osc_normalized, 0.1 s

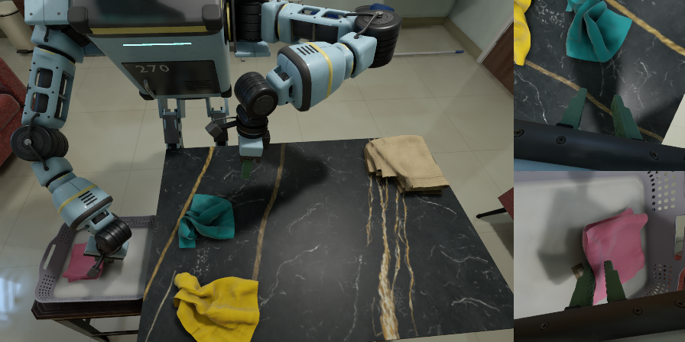R 532 -277 575, -1 -53 -85, -1 -85 53, 16. L 444 208 922, 12 -13 -98, -99 -1 -12, 37. Base. Camera 849 206 1471, -58 5 -81, 7 100 1

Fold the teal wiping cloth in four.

[0.000, 0.000, 0.000, 0.000, 0.000, 0.000, 0.67, 0.000, 0.000, 0.000, 0.000, 0.000, 0.000, 0.33, 0.000, 0.000, 0.000]
